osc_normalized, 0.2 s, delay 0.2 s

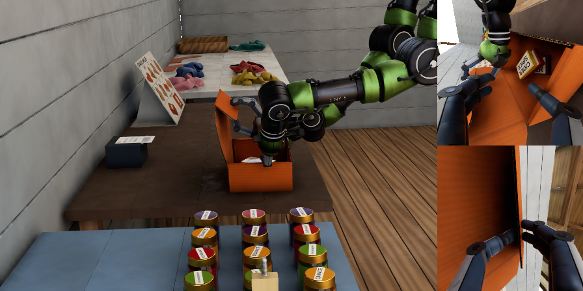R 669 -35 966, 87 1 50, -50 -1 87, 3, tips 0 5 138, 12 25 145, -12 26 145. L 583 101 909, 18 -92 -36, -7 35 -93, 60, tips 0 39 146, 12 -38 146, -12 -38 147. Base. Camera 578 1594 1326, 8 -96 -27, -100 -7 -5

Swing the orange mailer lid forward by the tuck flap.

[0.000, 0.000, 0.000, 0.000, 0.000, 0.000, 1.00, 0.000, 0.012, -0.003, 0.000, -0.006, -0.002, 0.000, -0.010, -0.002, 0.000, 0.000, 0.000, 0.000, 0.000, 0.000, -0.23, 0.000, 0.000, 0.000, 0.000, 0.000, 0.000, 0.000, 0.000, 0.000, 0.000, 0.000, 0.000]
